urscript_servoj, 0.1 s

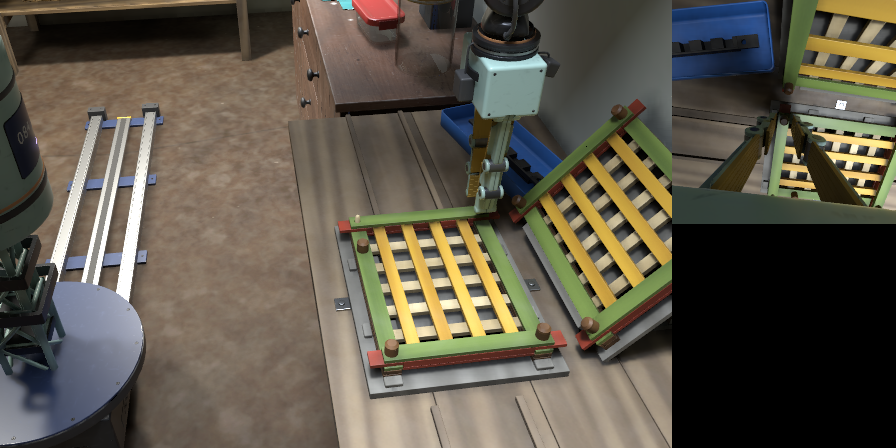R joints 20 57 79 0 43 -20, 903 -312 73, 0 0 -100, 0 -100 0, 32. Torso joints 165. Camera 563 -1142 706, 10 77 -63, 99 -13 -1
servoj([0.3436, 0.9905, 1.3869, -0.0001, 0.7589, -0.3469])
rq_move(209)
set_torso([0.165])

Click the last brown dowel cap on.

servoj([0.3569, 0.9604, 1.4387, 0.0001, 0.7384, -0.3603])
rq_move(204)
